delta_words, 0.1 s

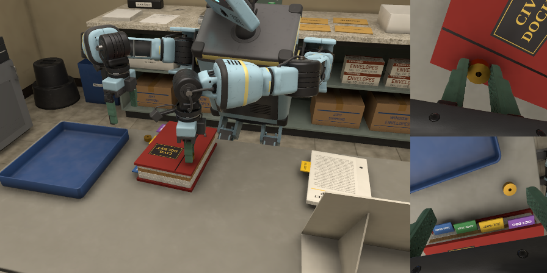R -257 494 939, 0 100 0, 33 0 94, 110. L -46 544 770, 0 100 0, 9 0 100, 25. Base. Camera 632, 0 53 85, 100 1 0

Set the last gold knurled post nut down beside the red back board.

R right 0 L up 4 cw 1 close 25 B500500500
